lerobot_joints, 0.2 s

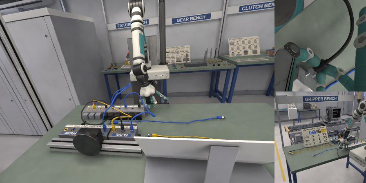R joints -1 19 133 28 31 -20, 442 70 46, 1 24 -97, 100 -6 0, 12, tips 0 -14 131, 100 -32 140, 7 12 132, -7 12 132, -98 -32 141. Torso joints 659. Base. Camera 1152 87 473, -90 -14 -41, -10 99 -11
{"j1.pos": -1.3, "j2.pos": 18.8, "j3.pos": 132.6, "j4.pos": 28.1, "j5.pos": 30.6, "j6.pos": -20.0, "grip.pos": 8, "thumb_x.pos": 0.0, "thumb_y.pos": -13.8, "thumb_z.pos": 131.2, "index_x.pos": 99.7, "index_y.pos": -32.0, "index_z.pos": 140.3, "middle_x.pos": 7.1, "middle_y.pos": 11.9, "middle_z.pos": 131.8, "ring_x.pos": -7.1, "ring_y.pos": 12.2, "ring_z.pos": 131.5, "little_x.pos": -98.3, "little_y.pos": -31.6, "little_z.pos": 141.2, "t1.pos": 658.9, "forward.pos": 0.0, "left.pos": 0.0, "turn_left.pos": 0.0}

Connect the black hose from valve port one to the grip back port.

{"j1.pos": -0.9, "j2.pos": 19.5, "j3.pos": 131.7, "j4.pos": 27.9, "j5.pos": 30.8, "j6.pos": -20.1, "grip.pos": 0, "thumb_x.pos": 0.0, "thumb_y.pos": -3.4, "thumb_z.pos": 123.5, "index_x.pos": 99.5, "index_y.pos": -32.0, "index_z.pos": 140.5, "middle_x.pos": 2.7, "middle_y.pos": 3.4, "middle_z.pos": 124.8, "ring_x.pos": -3.0, "ring_y.pos": 3.6, "ring_z.pos": 124.7, "little_x.pos": -100.8, "little_y.pos": -32.4, "little_z.pos": 139.8, "t1.pos": 658.9, "forward.pos": 0.0, "left.pos": 0.0, "turn_left.pos": 0.0}
